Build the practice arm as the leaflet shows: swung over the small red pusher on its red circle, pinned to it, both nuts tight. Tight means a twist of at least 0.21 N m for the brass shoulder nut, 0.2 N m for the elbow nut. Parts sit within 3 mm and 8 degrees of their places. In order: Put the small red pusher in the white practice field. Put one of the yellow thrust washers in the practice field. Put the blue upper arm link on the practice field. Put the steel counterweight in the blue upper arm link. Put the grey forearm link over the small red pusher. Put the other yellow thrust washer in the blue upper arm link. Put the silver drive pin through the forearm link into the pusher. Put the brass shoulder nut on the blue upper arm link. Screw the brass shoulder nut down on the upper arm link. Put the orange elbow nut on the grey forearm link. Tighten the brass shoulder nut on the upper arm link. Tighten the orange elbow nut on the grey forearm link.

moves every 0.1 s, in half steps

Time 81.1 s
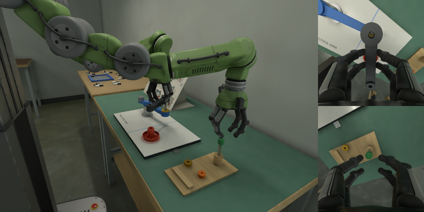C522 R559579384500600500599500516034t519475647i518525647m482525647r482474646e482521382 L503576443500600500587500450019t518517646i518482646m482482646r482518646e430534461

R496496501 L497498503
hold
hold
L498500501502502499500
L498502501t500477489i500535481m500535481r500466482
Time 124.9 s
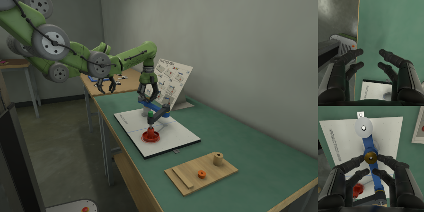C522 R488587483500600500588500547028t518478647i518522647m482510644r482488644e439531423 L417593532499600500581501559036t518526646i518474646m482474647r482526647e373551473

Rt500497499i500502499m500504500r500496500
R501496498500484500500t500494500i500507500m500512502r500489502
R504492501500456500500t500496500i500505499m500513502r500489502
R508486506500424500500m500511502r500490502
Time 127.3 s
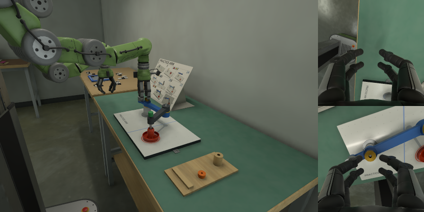C522 R482584486501600500537500407038t518473647i518527646m482527646r482473646e436521423 L417592532499600500581501559036t518526646i518474646m482474647r482526647e373551473

R507500481500380500500
R510506485500380500500
R513514488500380500500
R514516490500390500500t500505500i500495500m500495500r500505500
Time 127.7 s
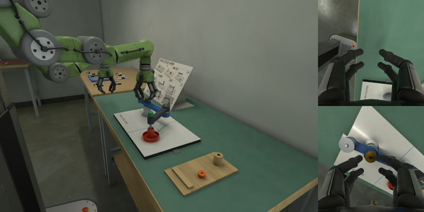C522 R484586483500600500595500469038t518473647i518527646m482527646r482473646e437519422 L417592532499600500581501559036t518526646i518474646m482474647r482526647e373551473

R512512492500410500500i500490500e512480505 Le501502502
R509506495500440500500t500505500m500495500
R503500497500472500500t500505500i500495500m500495500r500505500
Rt500505500i500501500m500495500r500505500
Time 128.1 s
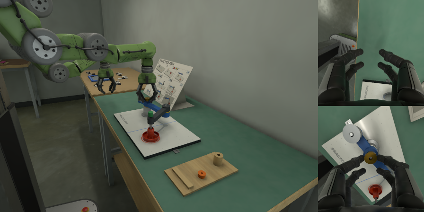C522 R486587483500600500600500505026t518479647i518521647m482521646r482479646e438516422 L417593532499600500581501559036t518526646i518474646m482474647r482526647e373551473

Rt500501500i500498500m500499500r500501500
Rt500510496i500483494m500487495r500512495
R497498497500516500500t500517492i500471487m500477489r500523489
R493498498500544500500t500519492i500470486m500476489r500524489
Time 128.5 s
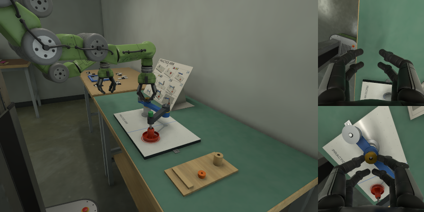C522 R485588483500600500600500497022t518481646i518519646m482506641r482494641e438516422 L417593532499600500581501559036t518526646i518474646m482474647r482526647e373551473

R487498499502574499500i500471488m500486494r500515494
R482498503502600499500t500518493i500475490m500492497r500508497
R483498507500616500500t501516494i500477491m500494498r500506498
R484498511500620500500t501514495i500479492m500495499r500504499
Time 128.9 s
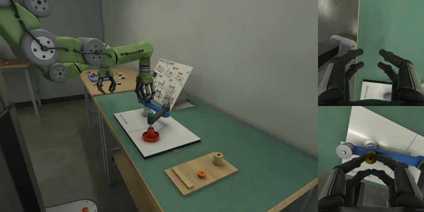C522 R482588484500600500571500430022t518481646i518519646m482506642r482494642e436520422 L417592532499600500581500559036t518526646i518474646m482474647r482526647e373551473

R489498513500620500500t501513495i500481493m500497499r500502499
R492498515500620500500t500512496i500483494m500499500r500501500
R496498516500620500500t500511497i500485495m500501500r500499500
R500498516500620500500t500510497i500486495
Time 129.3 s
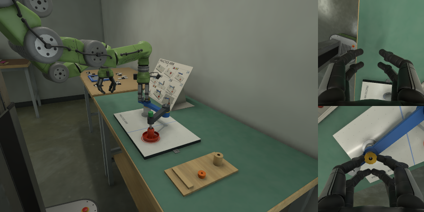C522 R481588488500600500491500400023t518480647i518519647m482507642r482493642e436522424 L417593532499600500581501559036t518526646i518474646m482474647r482526647e373551473

R504498515500620500500t500509497i500487496m500502501r500498501
R508500512500622500500t500508497i500488496m500502501r500498501
R511500509499622498500i500489496m500503501r500497501
R514498506499620498500t500507498i500489497r500497501
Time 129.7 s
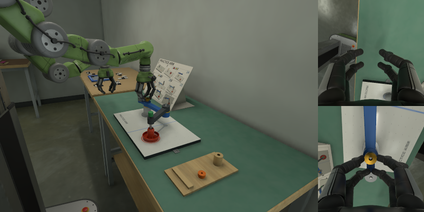C522 R483588491500600499417500445023t518480647i518519647m482509643r482490643e438521428 L417593532499600500581501559036t518526646i518474646m482474647r482526647e373551473

R516498504502620499500m500502501
R516498500502620499500t501509497i500488496m500499500r500501500
R517498495500620500500i500487496
R517500493500620500500
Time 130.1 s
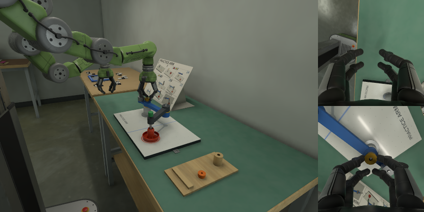C522 R487588492500600499404500529023t518480647i518519647m482509644r482490643e441520429 L417593532499600500581501559036t518526646i518474646m482474647r482526647e373551473

R515500487500622500500t500508497i500488496m500500499
R512498484500620500500m500501500r500499500
R509498481500620500500t500507498i500489497
R507498479500620500500i500488496
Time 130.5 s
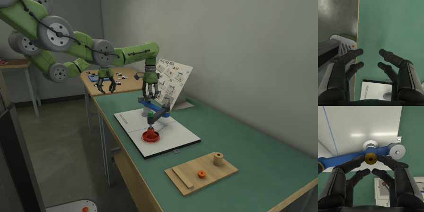C522 R490588489499600500462500593023t518480647i518520647m482510643r482490643e442521428 L417593532499600500581501559036t518526646i518474646m482474647r482526647e373551473

R502498479499620498500t500508498i500487496m500499500r500501500
R498500478499620498500
R494498479500620500500
R490500480500620500500t500507497i500489496m500501500r500499500
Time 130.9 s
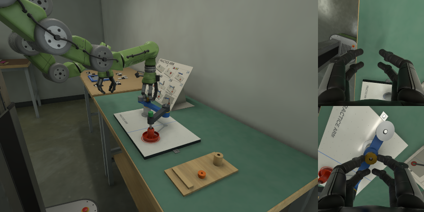C522 R490588485500600500548500588023t518481647i518520647m482509643r482491643e441526425 L417592532499600500581501559036t518526646i518474646m482474647r482526647e373551473

R489500482500610500500t500503499i500494498
R488500487500590500500t500499500i500499500m500501500r500499500
R491498490500560500500i500501500
R494498493500528500500t500498500i500501500m500502500r500498500
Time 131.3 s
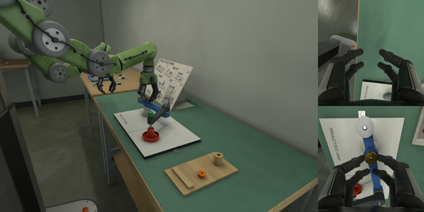C522 R488588483500600500588500548027t518479647i518522647m482510643r482490643e439530423 L417593532499600500581501559036t518526646i518474646m482474647r482526647e373551473

Rt500498500i500502500m500503500r500497500
Rt500497500i500502500m500503500r500497500
R502496499500484500500t500494500i500507499m500511502r500489502
R505494503500456500500i500505499m500512502r500488502
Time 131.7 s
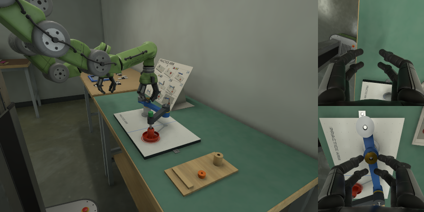C522 R488588483500600500584500554035t518474647i518526647m482517644r482483644e440530423 L417592532499600500581501559036t518526646i518474646m482474647r482526647e373551473

R508488506500424500500i500503499m500512502r500489502
R508480508500398500500m500507502r500493502
R508478512500386500500t500500499m500504501
R504486515500382500500m500502501
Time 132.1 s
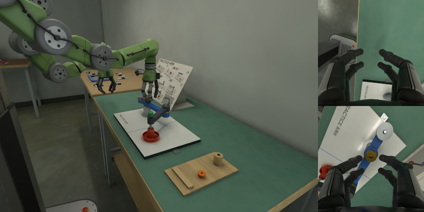C522 R490584486500600500525500597039t518472647i518527646m482526646r482474647e442525425 L417593532499600500581501559036t518526646i518474646m482474647r482526647e373551473

R498494515500380500500r500499500
R496496516500380500500
R492498515500380500500
R489498513502380499500
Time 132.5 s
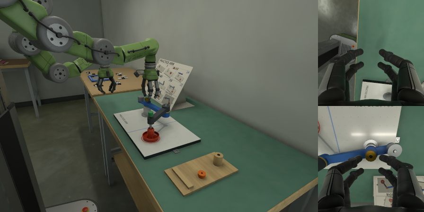C522 R489584490500600499440500580039t518473646i518527646m482527647r482473647e442520429 L417593532499600500581501559036t518526646i518474646m482474647r482526647e373551473

R484500509500380500500
R481498505500380500500
R480498502500380500500
R481498499500380500500
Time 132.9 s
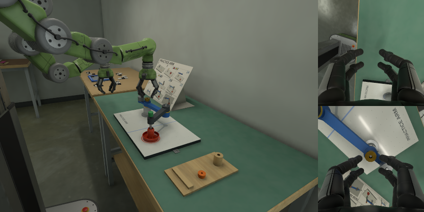C522 R486584492500600500400500504039t518473646i518527646m482527647r482473647e440520429 L417593532499600500581501559036t518526646i518474646m482474647r482526647e373551473

R480498495500380500500
R481498491500382500500
R484498486500382500500
R485498483500380500500
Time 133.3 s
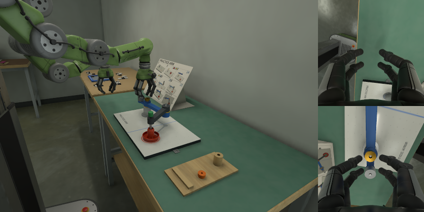C522 R482584490501600500433500426039t518473646i518527646m482527647r482473647e438521427 L417593532499600500581501559036t518526646i518474646m482474647r482526647e373551473

R489498482500380500500
R492498479500380500500
R496500478500380500500
R500500479500380500500
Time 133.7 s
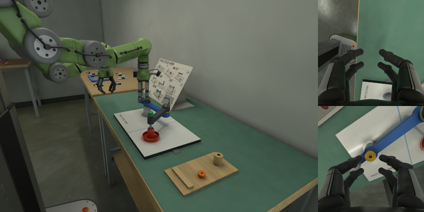C522 R481584486501600500515500401039t518473646i518527646m482527647r482473647e436522424 L417592532499600500581501559036t518526646i518474646m482474647r482526647e373551473

R505500480498380501500
R507500481500380500500
R512506482500380500500
R515514486500380500500
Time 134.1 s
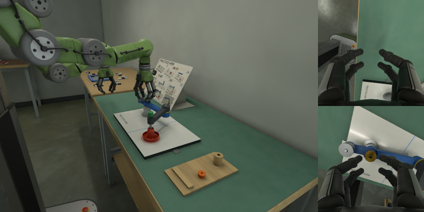C522 R483585483500600500586500449039t518473646i518527646m482527647r482473647e436521421 L417593532499600500581501559036t518526646i518474646m482474647r482526647e373551473

R514516490500390500500t500505500i500495500m500495500r500505500
R513512494500410500500t500510500i500490500
R508506498500438500500i500494500m500495500r500505500
R503500497500472500500t500504500i500496500m500495500r500505500
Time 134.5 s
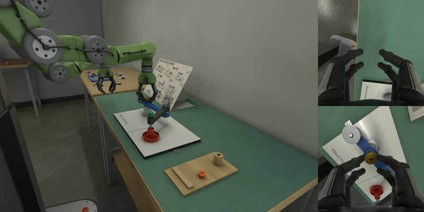C522 R486588483500600500600500505026t518480647i518521647m482522647r482478647e438518422 L417593532499600500581501559036t518526646i518474646m482474647r482526647e373551473

Rt500498500i500501500m500495500r500505500
Rt500506498i500491497m500492497r500507497
Rt500516494i500477491m500480491r500519492
R495498497500516500500t500525489i500467484m500471484r500529485
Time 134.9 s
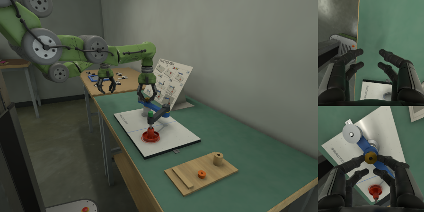C522 R486588483500600500600500504023t518480646i518519646m482508642r482491642e438518422 L417593532499600500581501559036t518526646i518474646m482474647r482526647e373551473

R491498498500544500500m500477488r500524488
R487498499500576500500t500523491i500470486m500486494r500515493
R484498502500600500500t501520492i500473488m500489496r500511495
R483498507499616498500t501518493i500475490m500491497r500509497
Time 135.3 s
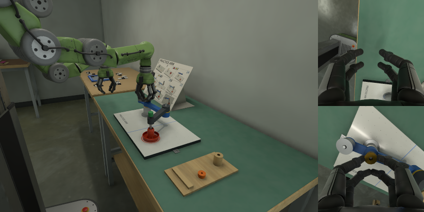C522 R483588483500600500585500447022t518481646i518519646m482505641r482494641e437521422 L417592532499600500581501559036t518526646i518474646m482474647r482526647e373551473

R484498509499620498500t501516494i500478492m500494498r500506498
R489498511502620499500t500514495i500481493m500496498r500504498
R494498514502620499500t500513496i500483494m500498499r500502499
R496498516500622500500t500512496i500485495m500501500r500501500
